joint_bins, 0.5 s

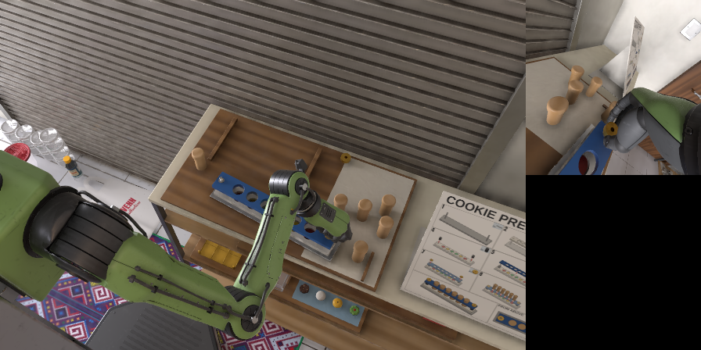R joints 7 36 103 -104 80, 438 -452 107, 0 1 -100, 13 -99 -1, 22, tips 15 27 124, 24 64 125, 6 65 126, -10 43 56. Torso joints 802. Base. Camera -69 -581 1210, 45 27 -85, 46 -89 -4

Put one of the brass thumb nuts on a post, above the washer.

126 128 126 134 125 69 128 120 129 128 132 129 128 133 129 128 128 128 128 128 128 128
